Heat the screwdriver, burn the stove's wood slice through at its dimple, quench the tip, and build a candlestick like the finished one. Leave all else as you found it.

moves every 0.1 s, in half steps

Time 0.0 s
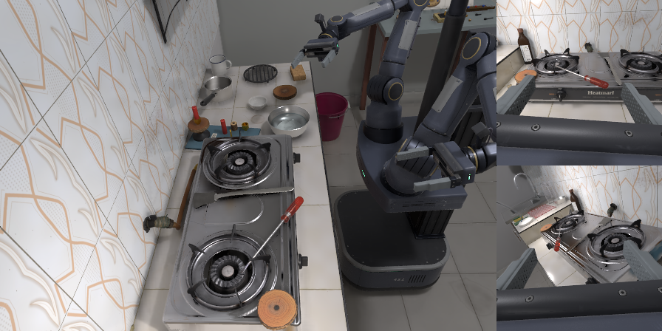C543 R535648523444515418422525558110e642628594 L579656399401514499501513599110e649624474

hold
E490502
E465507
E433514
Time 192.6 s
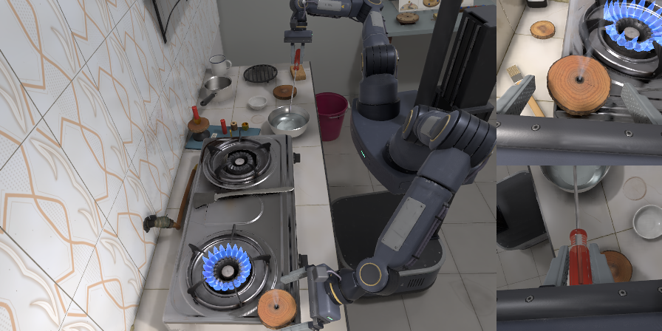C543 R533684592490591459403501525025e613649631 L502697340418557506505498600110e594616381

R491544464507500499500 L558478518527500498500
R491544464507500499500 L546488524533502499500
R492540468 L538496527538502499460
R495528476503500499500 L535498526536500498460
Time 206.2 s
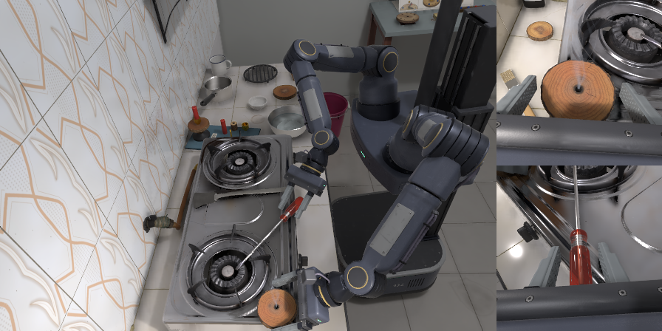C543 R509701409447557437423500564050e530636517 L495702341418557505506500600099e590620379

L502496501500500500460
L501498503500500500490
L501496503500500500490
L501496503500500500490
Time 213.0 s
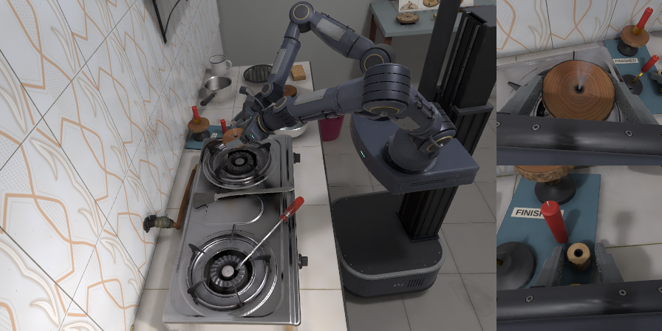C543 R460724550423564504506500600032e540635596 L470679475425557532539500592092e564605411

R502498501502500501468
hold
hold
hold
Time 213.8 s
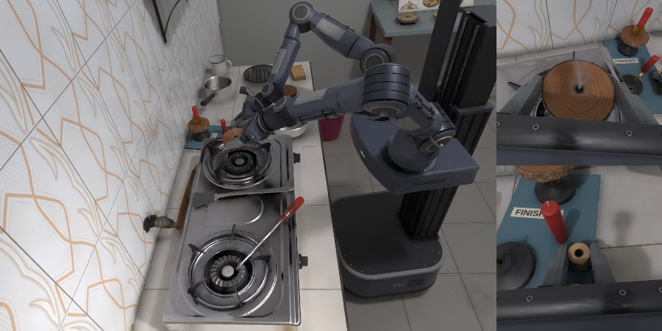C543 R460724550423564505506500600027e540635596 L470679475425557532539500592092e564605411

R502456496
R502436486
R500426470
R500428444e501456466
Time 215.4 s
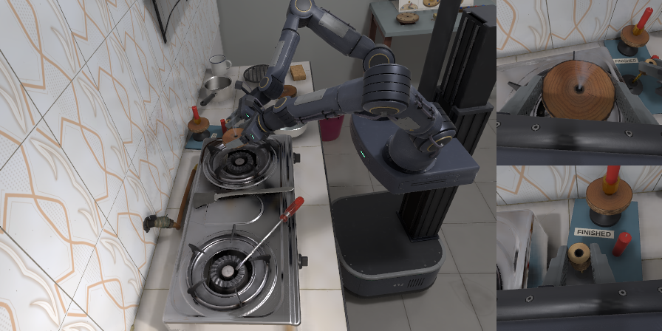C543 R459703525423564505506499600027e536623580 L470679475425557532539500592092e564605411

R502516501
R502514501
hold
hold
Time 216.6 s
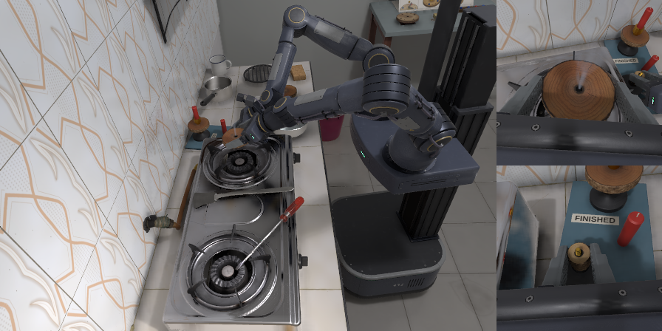C543 R458716525423564505506499600027e531632579 L470679475425557532539500592092e564605411

R503512499500500500515
R502506501
hold
hold
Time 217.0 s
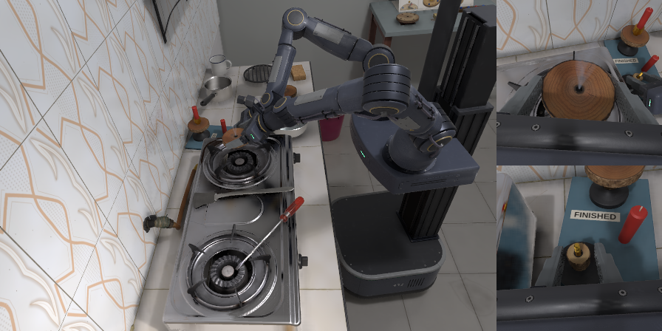C543 R458718525423564505506499600042e531634579 L470679475425557532539500592092e564605411

hold
hold
R513480499
R524462499499500497500
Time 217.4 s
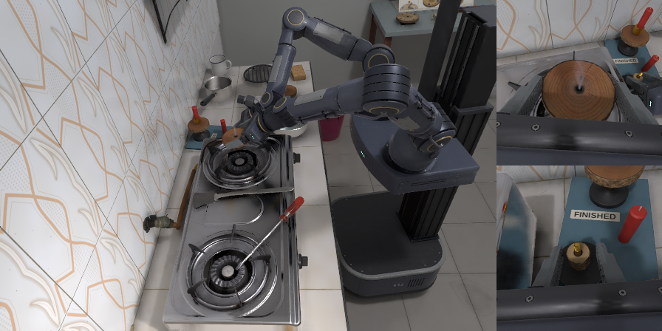C543 R459717525423564505506499600042e531632579 L470679475425557532539500592092e564605411

R532450501499498491500
R534452508501496483500
R524468515501494472500
R514486519501494466500
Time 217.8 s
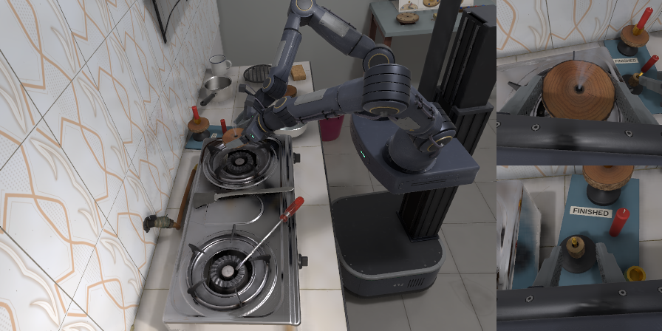C543 R465708527432573503503499600042e538621581 L470679475425557532539500592092e564605411

R507492520500494463500
R507496518500494463500
R507496518502494464500
R509496519502492464500
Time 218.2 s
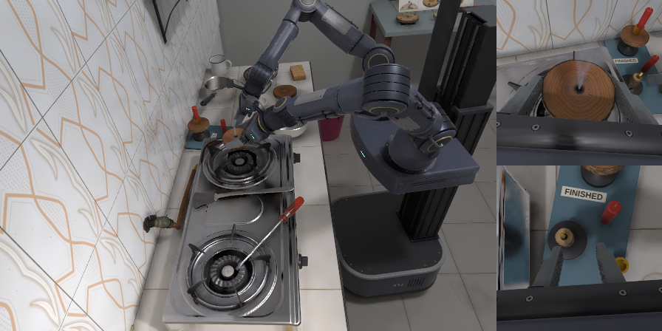C543 R466707531454589501498497600042e540619583 L470679475425557532539500592092e564605411

R512496518500492463500
R511496520500494463500
R508494521500492463500
R512494523500492465500
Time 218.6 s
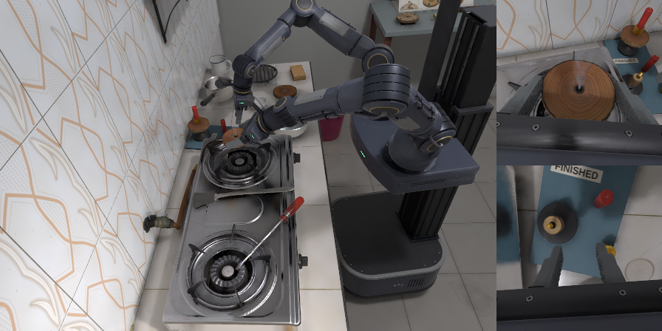C543 R468706536480598500492499600042e537625584 L470679475425557532539500592092e564605411

R517498536501494468500
R522500551501494472500
R521504552501496483500
R518506540
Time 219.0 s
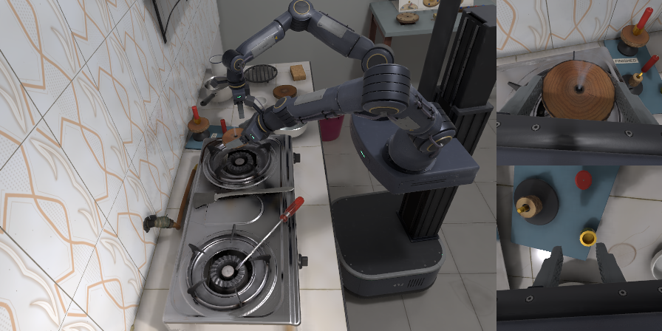C543 R472706545500600499488501599042e537629586 L470679475425557532539500592092e564605411

R510504522
R504500506
hold
hold
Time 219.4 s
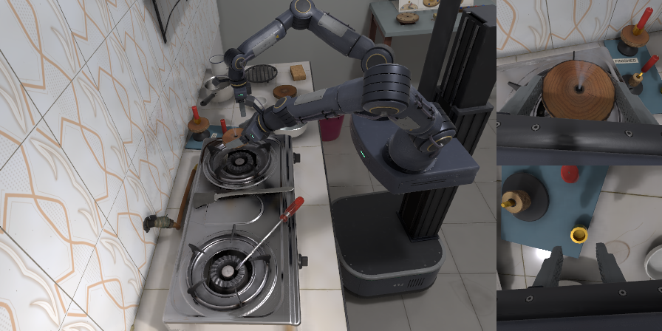C543 R473707548500600499488501599042e538628588 L470679475425557532539500592092e564605411

R502518501
R502538501
R502552501502502501500
R503554499
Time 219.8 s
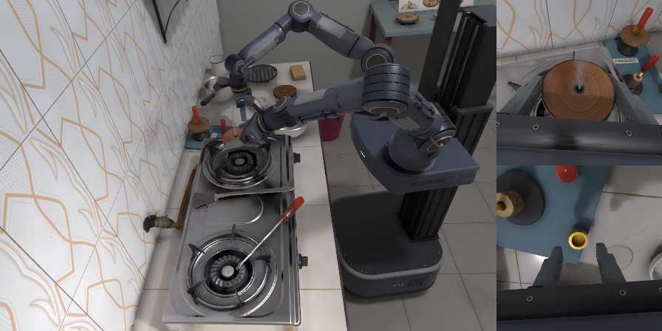C543 R473714548500600500488500599042e536631588 L470679475425557532539500592092e564605411

R503546499e485532500
R502538501
R501530498500500500500
R503524499
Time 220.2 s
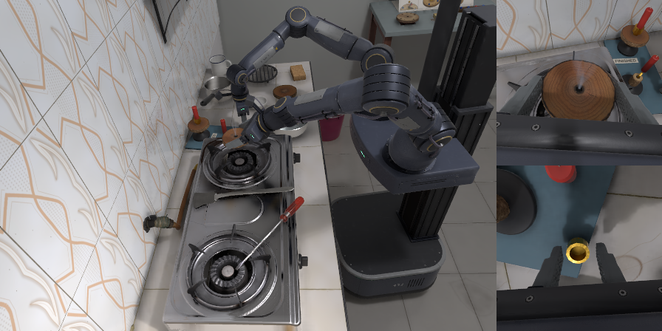C543 R473724548500600500489500599042e534637588 L470679475425557532539500592092e564605411

R503514499
hold
hold
R502498501500500500460
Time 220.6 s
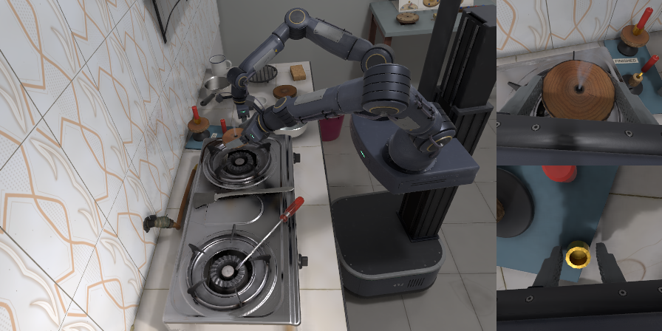C543 R473726548500600500488500599042e534638588 L470679475425557532539500592092e564605411

R500498500500500500460
R501498498500500500460
hold
hold
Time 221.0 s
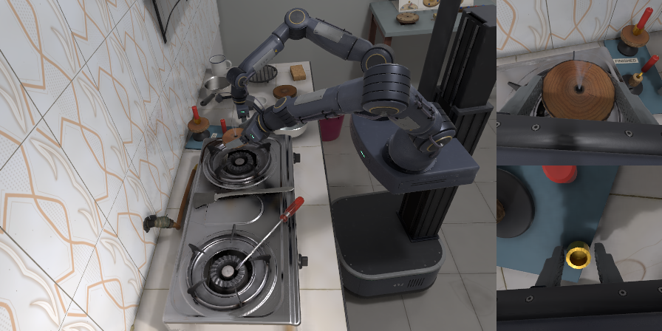C543 R473726548501600500488500599031e534638588 L470679475425557532539500592092e564605411

R502498501500500500469
hold
hold
hold
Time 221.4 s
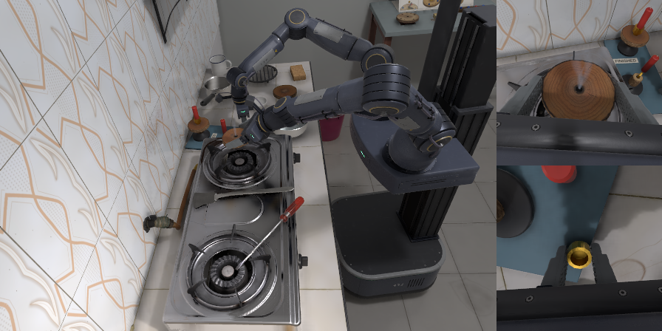C543 R473726548501600500488500599029e534638588 L470679475425557532539500592092e564605411

hold
hold
R503478499
R503456499
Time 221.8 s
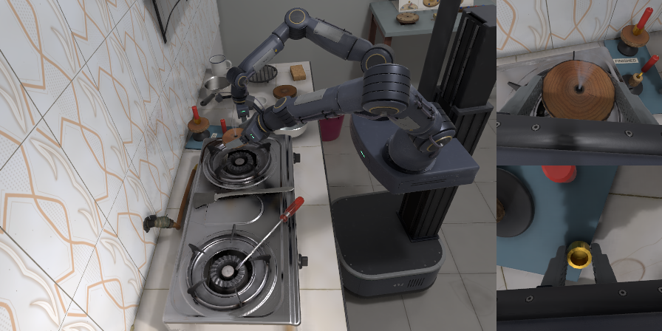C543 R473724548501600500489500599029e534637588 L470679475425557532539500592092e564605411

R503434499
R502420501
R501410503500498500500
R501414503500492500500
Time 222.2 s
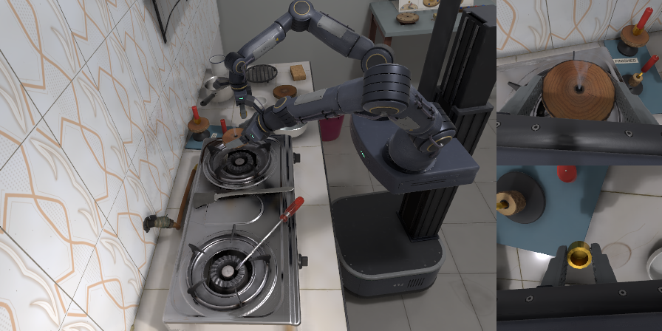C543 R473708548500600500488500599029e537629588 L470679475425557532539500592092e564605411

R499436508500482500500
R496468514500472500500
R495488517500468500500
R493496517500464500500
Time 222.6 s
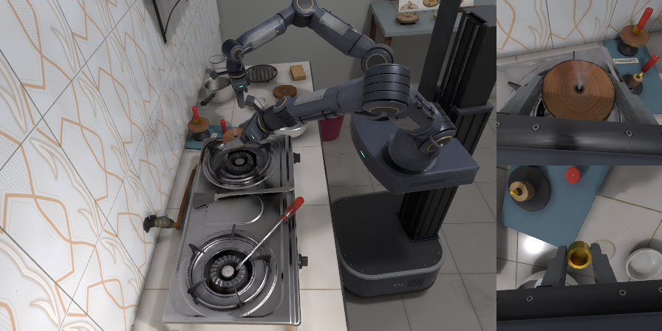C543 R472699551500600500470500595029e539626589 L470679475425557532539500592092e564605411

R494498515500464500500
R496498516500466500500
R495498517500466500500
R495498517500466500500
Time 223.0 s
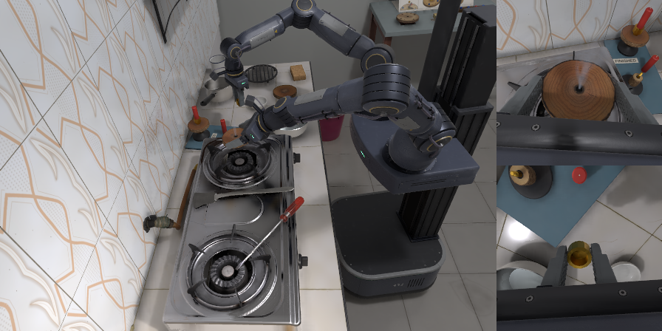C543 R470699554501600500445500584029e539628590 L470679475425557532539500592092e564605411

R496498516500466500500
R496498516500466500500
R496498516500466500500
R493498517500464500500 L503498503
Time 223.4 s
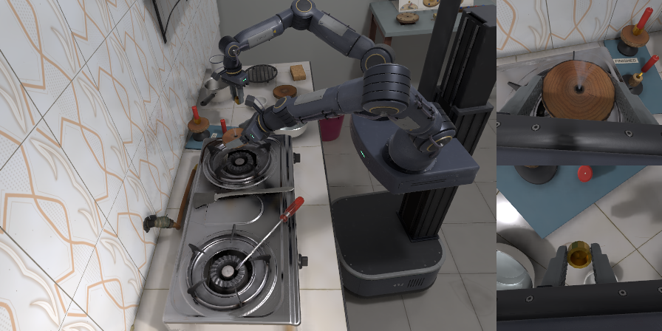C543 R469699558501600500425501566029e539630591 L470679475425557532539500592092e564605411

R494498515502464501500 L508498517499496502500
R496498516502466501500 L514500534499490502500
R496498514500470500500 L523502560500482500500
R497500512500470500500 L527502579500478500500
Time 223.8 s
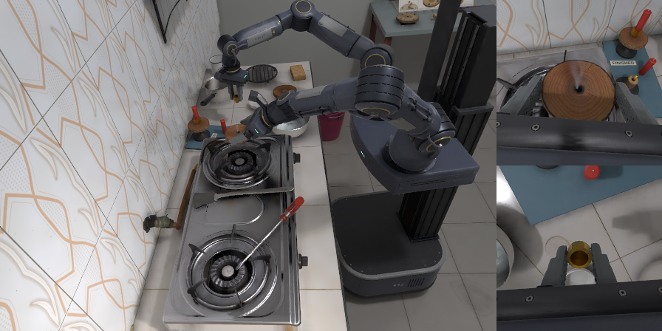C543 R467699561501600501411500545029e539632592 L472680483422557526532500595092e560606414

R500500506500446500500 L532504588500476500500
R501498503500420500500 L533504592500474500500
R503496499498408499500 L532502589500474500500
R503498499500406500500 L534502588500474500500
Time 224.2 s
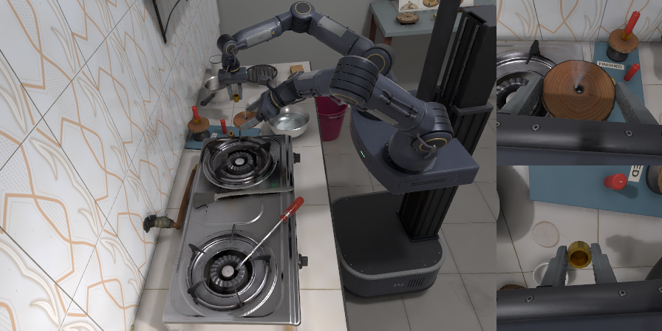C543 R467699562500600500400500494029e538634593 L479681503419557511514500599092e550609432

R503498499500406500500 L534504588500474500500
R503498499500404500500 L532508589499474502500
R503498499500404500500 L524524582499476502500
R502498496500406500500 L514544569500480500500
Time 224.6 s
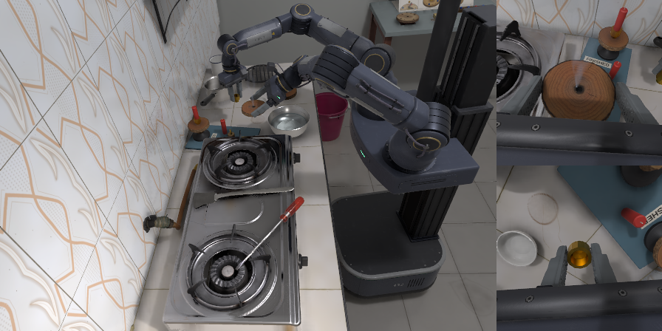C543 R467699563500600500429500430029e538636595 L485684522418557495494500600092e544614456

R501496498500404500500 L497566542502488501500
R503496499501406498500 L483576515
R503498497501406498500e495520502 L482566501502500501500
R502498496500412500500 L488544497500500500500
